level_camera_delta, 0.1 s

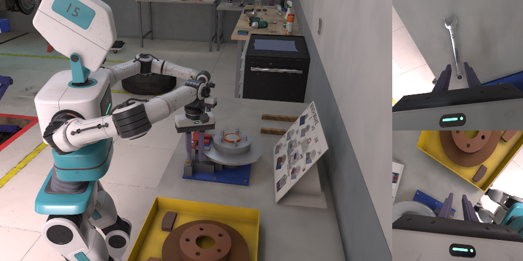R -2 696 1108, 0 100 0, -97 0 -22, 28. L 39 864 1687, 0 100 0, 91 0 -41, 40. Base. Camera 909, 0 47 88, 100 0 0

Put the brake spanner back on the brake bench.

R500500500 L500464500500500500500 B500500500
